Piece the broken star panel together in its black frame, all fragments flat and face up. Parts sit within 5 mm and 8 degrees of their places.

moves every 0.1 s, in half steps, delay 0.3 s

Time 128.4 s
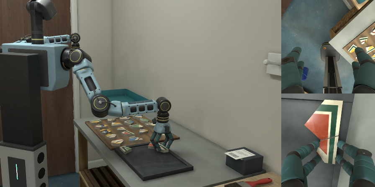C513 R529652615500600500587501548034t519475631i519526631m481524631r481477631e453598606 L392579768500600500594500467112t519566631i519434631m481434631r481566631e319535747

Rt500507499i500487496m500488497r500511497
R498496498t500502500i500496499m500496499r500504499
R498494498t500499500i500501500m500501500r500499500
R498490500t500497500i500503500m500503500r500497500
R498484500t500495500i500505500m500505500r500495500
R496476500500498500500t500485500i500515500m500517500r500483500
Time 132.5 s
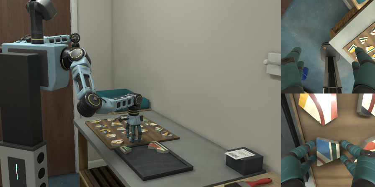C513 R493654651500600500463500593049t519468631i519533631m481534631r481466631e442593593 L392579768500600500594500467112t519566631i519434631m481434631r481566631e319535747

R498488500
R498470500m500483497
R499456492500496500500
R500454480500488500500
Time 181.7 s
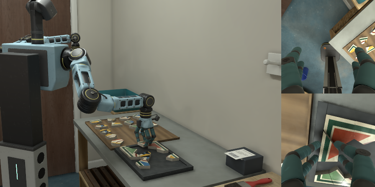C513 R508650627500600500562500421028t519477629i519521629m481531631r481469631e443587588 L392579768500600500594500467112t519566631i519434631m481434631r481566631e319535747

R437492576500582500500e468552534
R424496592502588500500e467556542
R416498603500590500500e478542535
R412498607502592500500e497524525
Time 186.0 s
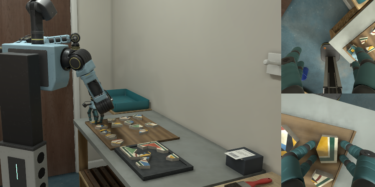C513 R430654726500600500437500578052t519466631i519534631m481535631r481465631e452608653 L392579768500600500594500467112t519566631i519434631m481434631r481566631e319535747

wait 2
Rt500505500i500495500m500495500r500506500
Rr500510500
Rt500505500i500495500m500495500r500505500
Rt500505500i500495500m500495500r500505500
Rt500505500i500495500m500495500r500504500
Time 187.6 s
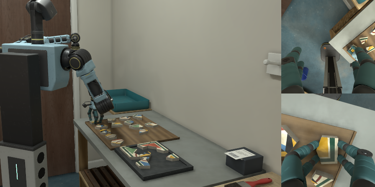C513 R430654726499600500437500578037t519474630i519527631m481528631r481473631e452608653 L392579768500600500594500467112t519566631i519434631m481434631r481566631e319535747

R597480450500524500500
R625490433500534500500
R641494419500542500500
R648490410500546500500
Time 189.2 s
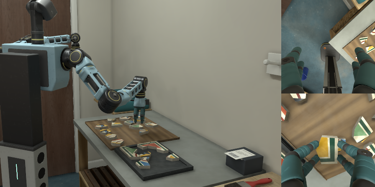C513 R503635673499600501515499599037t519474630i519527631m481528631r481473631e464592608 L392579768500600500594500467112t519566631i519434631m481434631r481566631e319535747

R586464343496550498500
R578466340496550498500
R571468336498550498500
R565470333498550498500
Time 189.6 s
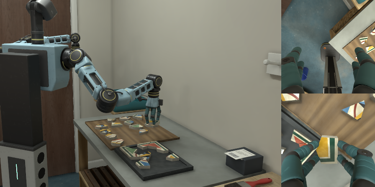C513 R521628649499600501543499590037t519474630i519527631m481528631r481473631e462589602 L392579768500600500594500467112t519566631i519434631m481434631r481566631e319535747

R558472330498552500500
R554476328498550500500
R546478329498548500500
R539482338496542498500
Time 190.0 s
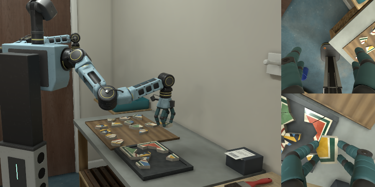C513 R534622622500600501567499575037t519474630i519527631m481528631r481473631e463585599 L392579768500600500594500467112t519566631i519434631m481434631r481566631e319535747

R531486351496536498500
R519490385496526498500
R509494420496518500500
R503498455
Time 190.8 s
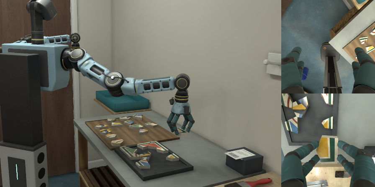C513 R547617578500600501590500543037t519474630i519527631m481528631r481473631e473568598 L392579768500600500594500467112t519566631i519434631m481434631r481566631e319535747

hold
hold
R494498499
hold
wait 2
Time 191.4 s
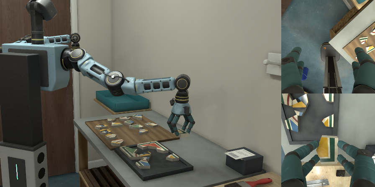C513 R547617577500600500591500542037t519474630i519527631m481528631r481473631e473568598 L392579768500600500594500467112t519566631i519434631m481434631r481566631e319535747

hold
R496506498e500510502 L496506498e502508500
R496518498e500524502 L496520498e502522500
R496536498e500540502 L496538498e502540500
R496552498e500552502 L498554498e502552500
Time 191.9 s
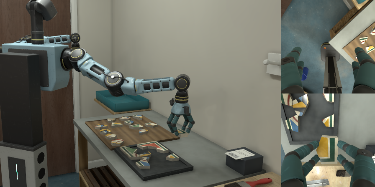C513 R546617577500600500591501542037t519474630i519527631m481528631r481473631e473568597 L392579768500600500594500467112t519566631i519434631m481434631r481566631e319535747

R498566500e500560504 L498566498e502562502
R498568500e500562504 L498570498e502564502
R498564500e500560504 L496566498e502564500
R496558498e500558502 L496560498e502560500
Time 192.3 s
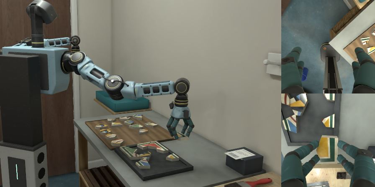C513 R546622577500600500591501542037t519474630i519527631m481528631r481473631e473574597 L392585768500600500594500467112t519566631i519434631m481434631r481566631e319540747

R496554498e500558502 L496556498e502558500
R496554498e500556502 L498554498e504556500
R498554498e502556502 L498554498e504556500
R498550498e502554500 L498550498e504554500
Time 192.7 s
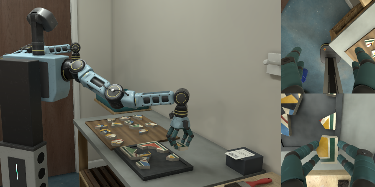C513 R546634577499600500591501542037t519474630i519527631m481528631r481473631e473585598 L392596768500600500594500467112t519566631i519434631m481434631r481566631e319551747

R498540500e502552500 L496542498e504550500
R496524500 L496526498e504534500
hold
hold
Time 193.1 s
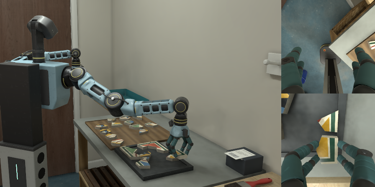C513 R546644577500600500591501542037t519474630i519527631m481528631r481473631e473594598 L392606768500600500594500467112t519566631i519434631m481434631r481566631e319561747

hold
R498506500500504498500
R498512500500506498500
R498514500
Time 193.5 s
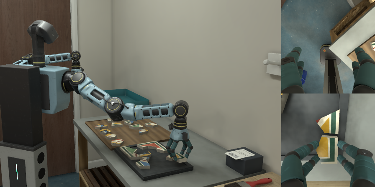C513 R546647577499600500591501542037t519474630i519527631m481528631r481473631e473599598 L392609768500600500594500467112t519566631i519434631m481434631r481566631e319565747

R496510500
R496508500
R498510500
R500512498
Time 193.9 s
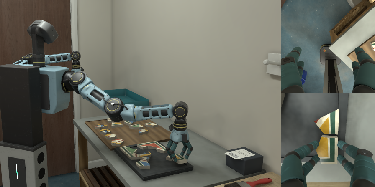C513 R546649577500600500592500540037t519474630i519527631m481528631r481473631e472600598 L392609768500600500594500467112t519566631i519434631m481434631r481566631e319565747

R500512500
R500510500
R500508500
hold
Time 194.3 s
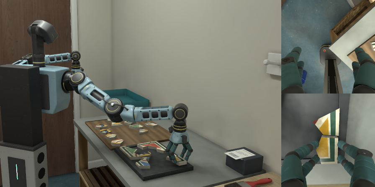C513 R546651577500600500592500540037t519474630i519527631m481528631r481473631e472600598 L392609768500600500594500467112t519566631i519434631m481434631r481566631e319565747

R498502498
hold
hold
Rt500504499i500492498m500492498r500509498
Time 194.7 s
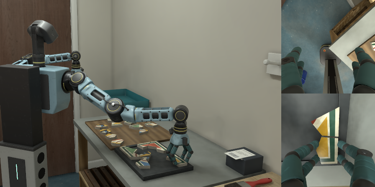C513 R547652577500600500592500540037t519474630i519527631m481528631r481473631e473600599 L392609768500600500594500467112t519566631i519434631m481434631r481566631e319565747

R498496498t500501500i500501500m500501500r500501500
Rt500498500i500502500m500502500r500498500
R498492500t500496500i500504500m500504500r500496500
R498484500t500489500i500510500m500510500r500489500
R498478500t500483500i500516500m500515500r500484500
R498482498t499487500i500513500m500512500r500487500
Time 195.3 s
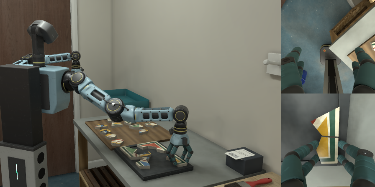C513 R547652577500600500592500540040t519473631i519529631m481530631r481472631e473600599 L392609768500600500594500467112t519566631i519434631m481434631r481566631e319565747

R496490498m500507500
Rr500497500
hold
hold
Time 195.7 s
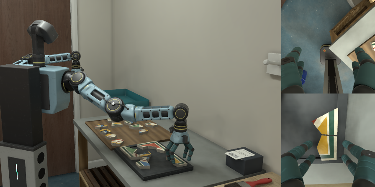C513 R547650577500600500592500540067t519457631i519541631m481542631r481459631e473599598 L392609768500600500594500467112t519566631i519434631m481434631r481566631e319565747

R498494500 L498496498
R498484500e505484505 L498486498e504486500
R498468500e505468505 L498470498e504470500
R498452498e504450504 L498452498e502452500
R496438498e504442502 L496438498e504442500
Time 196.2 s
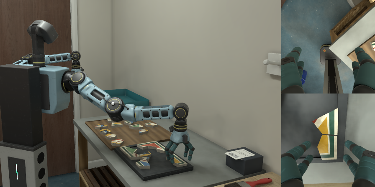C513 R547649577500600500592500540072t518456631i519544631m481544631r481456631e473599598 L392609768500600500594500467112t519566631i519434631m481434631r481566631e319565747

R496426498e504436500 L496426498e504434498
R496428498e504436500 L496428498e504436498
R496436498e504438502 L498436498e504440500
R496440500e504438502 L498440500e504442500
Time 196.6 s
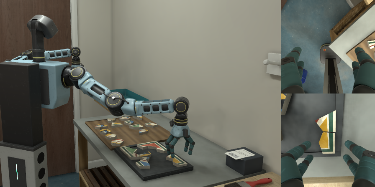C513 R547641577500600500592500540072t518456631i519544631m481544631r481456631e473593598 L392601768500600500594500467112t519566631i519434631m481434631r481566631e319558747

R498442500e504440502 L498444500e504442500
R498440500e504440502 L498442498e502442500
R496444498e504442502 L496444498e502444500
R496450498e502444504 L496452498e500446500
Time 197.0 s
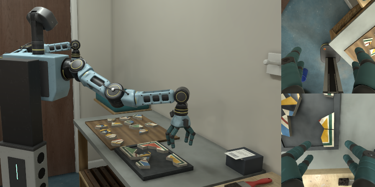C513 R547630577500600500592500540072t518456631i519544631m481544631r481456631e473582598 L392590768500600500594500467112t519566631i519434631m481434631r481566631e319548747

R496466498e502456504 L496466498e500460498
hold
L498494498
hold
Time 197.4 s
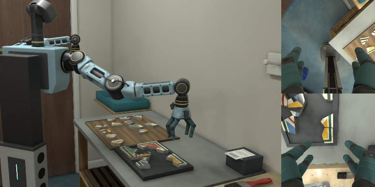C513 R547621577500600500592500540072t518456631i519544631m481544631r481456631e473573598 L392581768500600500594500467112t519566631i519434631m481434631r481566631e319538747

hold
hold
R487498508500490500500
R474502521500476500500
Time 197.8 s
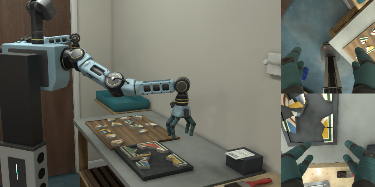C513 R547620577500600500592500540072t518456631i519544631m481544631r481456631e473570598 L392580768500600500594500467112t519566631i519434631m481434631r481566631e319535747

R451508548500452500500
R430514573502432500500
R407518598502416502500
R392524611502410502500
R383528621502408502500
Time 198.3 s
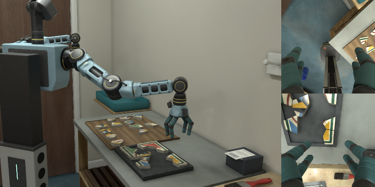C513 R544620580500600499586500550072t518456631i519544631m481544631r481456631e469574596 L392580768500600500594500467112t519566631i519434631m481434631r481566631e319535747

R382532623502408504500
R382534625502406504500
R382538623502406504500
R382540625502406504500
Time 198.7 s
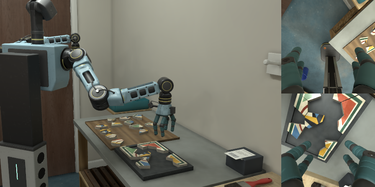C513 R528624598501600498552501585072t518456631i519544631m481544631r481456631e452585591 L392580768500600500594500467112t519566631i519434631m481434631r481566631e319535747

R382540623502408504500
R382540623502408504500
R382540623504408504500
R382540623504406504500
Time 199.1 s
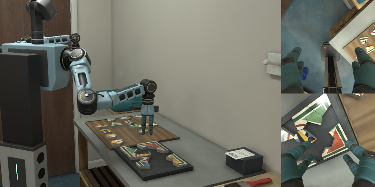C513 R509631619501600498500502600072t518456631i519544631m481544631r481456631e439589588 L392580768500600500594500467112t519566631i519434631m481434631r481566631e319535747

R382540625504406502500
R382538623502406502500
R382536623502406502500
R382532623502408502500
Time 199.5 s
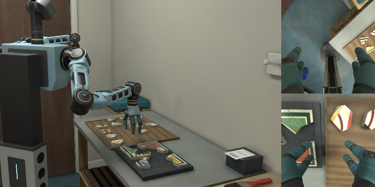C513 R490638640501600499449501586072t518456631i519544631m481544631r481456631e435588587 L392580768500600500594500467112t519566631i519434631m481434631r481566631e319535747

R383530621502408502500
R390524612502408502500
R403520598500412502500
R428514573500428502500
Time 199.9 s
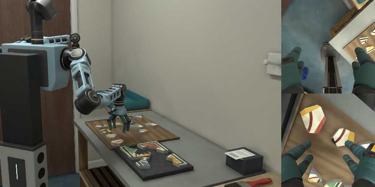C513 R470644661501600499412501547072t518456631i519544631m481544631r481456631e443589590 L392580768500600500594500467112t519566631i519434631m481434631r481566631e319535747

R451510548500448502500
R473504523502470502500
R487502510
hold
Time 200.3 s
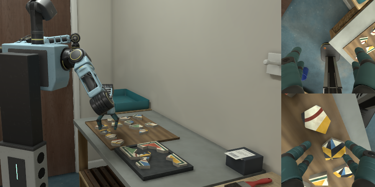C513 R454648679501600499400501499072t518456631i519544631m481544631r481456631e457593603 L392580768500600500594500467112t519566631i519434631m481434631r481566631e319535747

hold
hold
hold
hold
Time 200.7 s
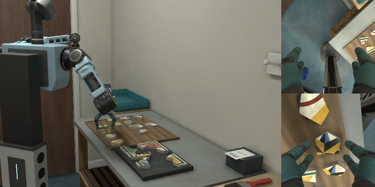C513 R451649682500600500401500486072t518456631i519544631m481544631r481456631e460594606 L392579768500600500594500467112t519566631i519434631m481434631r481566631e319535747

hold
R500498500
hold
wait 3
R498514496500498500500
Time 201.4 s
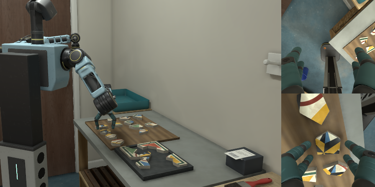C513 R451649682500600500401500486072t518456631i519544631m481544631r481456631e460594606 L392580768500600500594500467112t519566631i519434631m481434631r481566631e319535747

R498528496
R498532496
R498526496
R498514498
hold
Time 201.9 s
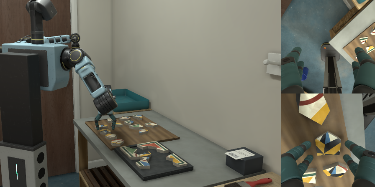C513 R451651682500600500401500485072t518456631i519544631m481544631r481456631e459594606 L392580768500600500594500467112t519566631i519434631m481434631r481566631e319535747

hold
hold
Rt500506500i500494500m500495500r500506500
Rr500510500
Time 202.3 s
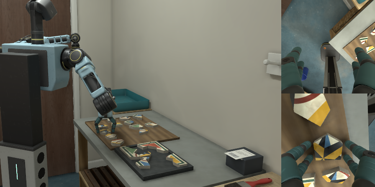C513 R451654682500600500401500485072t518456631i519544631m481544631r481456631e459594606 L392580768500600500594500467112t519566631i519434631m481434631r481566631e319535747

Rt500506500m500495500r500505500
Rt500506501i500495500m500495500r500505500
Ri500495500m500495500r500504500
Rt500501500i500499500m500499500r500501500
R498500498t500504499i500492499m500493499r500507499
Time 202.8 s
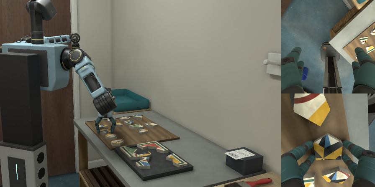C513 R451654682500600500401500485062t518461631i519539631m481540631r481462631e459594606 L392580768500600500594500467112t519566631i519434631m481434631r481566631e319535747

Rt500509499i500485499m500486499r500513498
R498496498t500512498i500481497m500482497r500518497
R498480498m500483498
R500464498i500482498
R511456491500496500500
R526458481500492500500
R556470459500482500500e514458462
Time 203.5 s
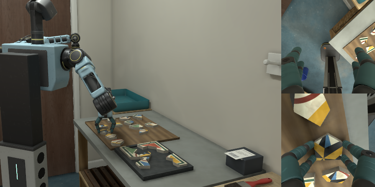C513 R451654682500600500401500485057t518464631i519538631m481537631r481465631e459594606 L392580768500600500594500467112t519566631i519434631m481434631r481566631e319535747

R583480440500472500500e508442445
R609490419500462498500e498428430
R623494403500454498500e473438429
R628498390500450498500e440470435
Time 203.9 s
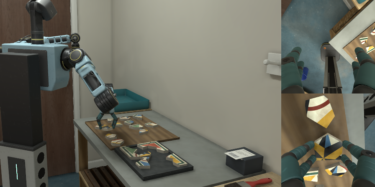C513 R455647679500600500402500481057t518464631i519538631m481537631r481465631e461590603 L392580768500600500594500467112t519566631i519434631m481434631r481566631e319535747

R627498382500448498500e418504451
R620498373500446496500e410526468
R613498368498446496500e420536487
R604500361498446496500e437532495
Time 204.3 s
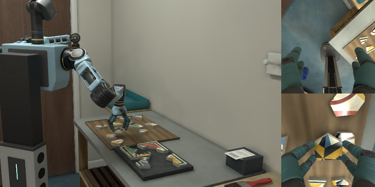C513 R475646665499600501410499457057t518464631i519538631m481537631r481465631e457580591 L392579768500600500594500467112t519566631i519434631m481434631r481566631e319535747

R598502357498448498500e458524501
R589502352498448498500e474514501
R585500349498446498500e488508501
R576502344498446498500e498500498
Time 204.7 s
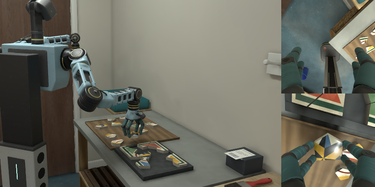C513 R495645643499600501427500431057t518464631i519538631m481537631r481465631e443585587 L392579768500600500594500467112t519566631i519434631m481434631r481566631e319535747

R570502343498448498500e506500503
R559506350498454498500e514494500
R546510366500460498500e520486498
R532512396500470498500
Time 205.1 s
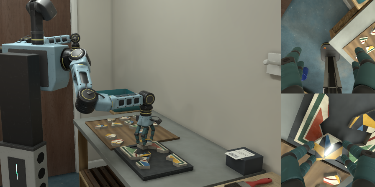C513 R510646618499600501452500412057t518464631i519538631m481537631r481465631e440586587 L392580768500600500594500467112t519566631i519434631m481434631r481566631e319535747

R520510427498480498500
R507506461498490498500
hold
hold
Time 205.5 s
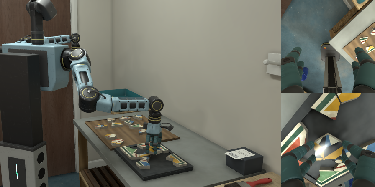C513 R519647595499600501475501403057t518464631i519538631m481537631r481465631e443584586 L392579768500600500594500467112t519566631i519434631m481434631r481566631e319535747

hold
hold
R498504498
R498508500
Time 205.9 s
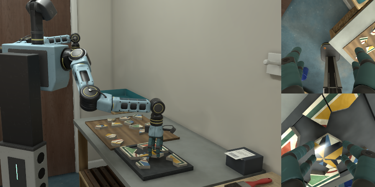C513 R520648590500600500479500402057t518464631i519538631m481537631r481465631e444583586 L392580768500600500594500467112t519566631i519434631m481434631r481566631e319535747

R498510500
R498510500
R496510498
R494510497
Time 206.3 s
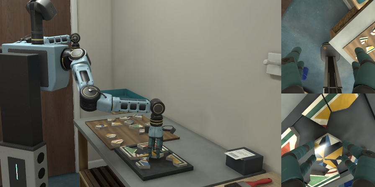C513 R520649590500600500479500402057t518464631i519538631m481537631r481465631e444583586 L392580768500600500594500467112t519566631i519434631m481434631r481566631e319535747

R494508497
hold
R496500498
hold
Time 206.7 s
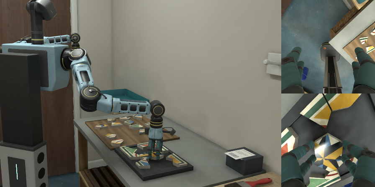C513 R520651590500600500479500402057t518464631i519538631m481537631r481465631e444584586 L392580768500600500594500467112t519566631i519434631m481434631r481566631e319535747

hold
Rt500505499i500491499m500491499r500508499
R498496498t500501500i500501500m500499500r500499500
Rt500498500i500502500m500502500r500498500
Rt500496500i500504500m500504500r500496500
Rr500497500
Ri500501500m500502500r500497500
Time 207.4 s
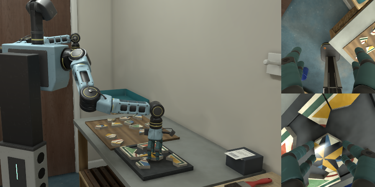C513 R520651590500600500479500402059t518463630i519538631m481537631r481464631e444584586 L392580768500600500594500467112t519566631i519434631m481434631r481566631e319535747

hold
hold
Rt500500501
R498496500
R498492500
